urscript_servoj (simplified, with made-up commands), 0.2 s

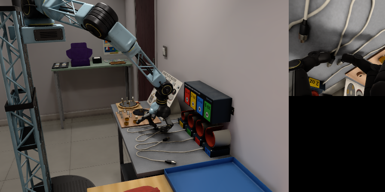R joints 63 95 42 79 -66 41 -128, 618 -321 29, -1 22 -97, -63 75 18, 26, tips 0 -27 157, 30 122 159, 0 22 158, -30 122 159. Torso joints 906. Camera 98 -1534 668, 32 89 -32, 94 -35 -2
servoj([1.1002, 1.6645, 0.7347, 1.3752, -1.1547, 0.7096, -2.2306])
rq_move(211)
set_thumb([0.000, -0.027, 0.157])
set_index([0.030, 0.122, 0.159])
set_middle([0.000, 0.022, 0.158])
set_ring([-0.030, 0.122, 0.159])
set_torso([0.906])

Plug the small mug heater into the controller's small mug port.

servoj([1.0926, 1.6691, 0.7325, 1.3707, -1.1560, 0.7049, -2.2259])
rq_move(222)
set_thumb([0.000, -0.023, 0.156])
set_index([0.030, 0.120, 0.161])
set_middle([0.000, 0.015, 0.156])
set_ring([-0.030, 0.120, 0.161])
